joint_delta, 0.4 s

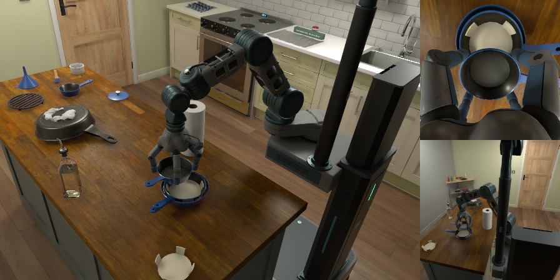R joints -59 -15 30 93 1 56 19, 268 548 91, 1 0 -100, 58 81 0, 115, tips 0 -66 157, 66 0 158, 0 69 158, -68 0 157. Torso joints 565. Base. Camera -425 1122 818, 57 -60 -56, -70 -71 5

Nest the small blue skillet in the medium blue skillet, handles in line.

R472484459561493478538485t500529497i458501493m498455493r545501493 B500500500
